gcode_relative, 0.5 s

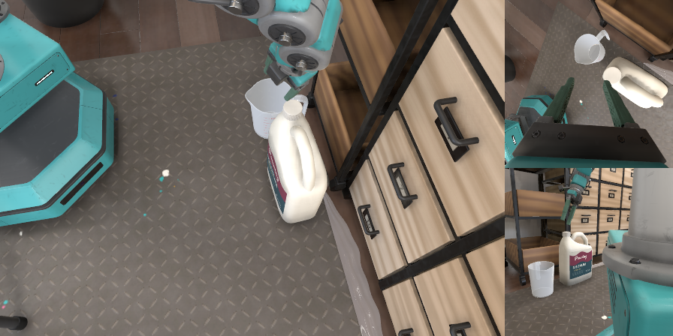R 582 364 359, -33 26 -91, 90 -22 -38, 56. Camera 815 -47 917, -27 36 -89, 82 58 -1

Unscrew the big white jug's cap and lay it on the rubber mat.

G91 G1 X29.0 Y-0.4 Z-17.8 A-13.1 B-14.6 C-6.7 S56.0
